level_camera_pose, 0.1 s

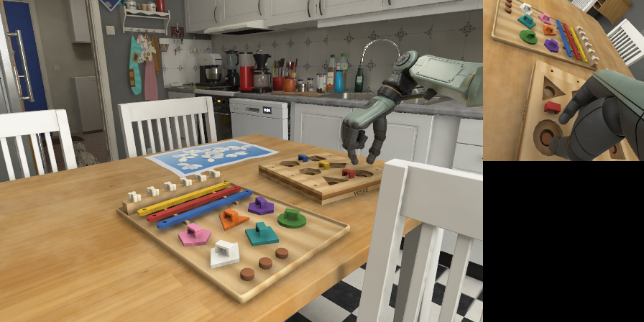R 321 244 840, 0 100 0, -99 0 -14, 12, tips 19 34 149, 21 78 150, 8 53 90, -13 49 79. Camera 321, -1 28 96, 100 2 0
R580561460500600500401500486012t500500500i500500500m500500500r500500500

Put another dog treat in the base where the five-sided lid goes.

R579560458500600500401500483012m500500499
